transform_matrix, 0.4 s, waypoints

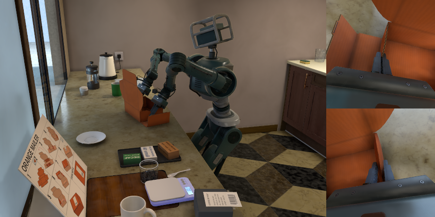R 489 -126 53, 58 19 -80, 31 -95 0, 17. L 427 90 36, 60 19 -78, 29 -96 0, 2. Base. Camera 704 1746 692, -20 -92 -34, -98 21 0
right matrix: 0.757 0.311 0.575 0.489 0.245 -0.950 0.192 -0.126 0.606 -0.004 -0.795 0.053; gripper: 0.017
left matrix: 0.744 0.294 0.600 0.427 0.228 -0.956 0.185 0.090 0.628 -0.001 -0.778 0.036; gripper: 0.002
base: 0.000 0.000 0.000

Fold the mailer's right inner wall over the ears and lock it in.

right matrix: 0.773 0.299 0.560 0.497 0.237 -0.954 0.183 -0.128 0.589 -0.008 -0.808 0.021; gripper: 0.008
left matrix: 0.779 0.286 0.558 0.428 0.230 -0.958 0.169 0.089 0.583 -0.003 -0.813 0.022; gripper: 0.000
